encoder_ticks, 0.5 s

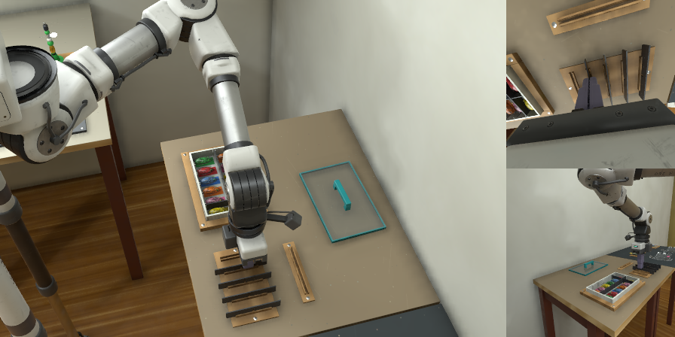R joints -31 96 112 130 99 69 88, 545 -180 33, 0 0 -100, -13 -99 0, 1. Torso joints 642. Base. Camera 303 -786 1071, 25 60 -76, 93 -38 0
1697,3145,3321,3524,3177,2833,3053,1,642,0,0,2048

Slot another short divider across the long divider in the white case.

1622,3179,3271,3555,3121,2854,3109,0,643,0,0,2048
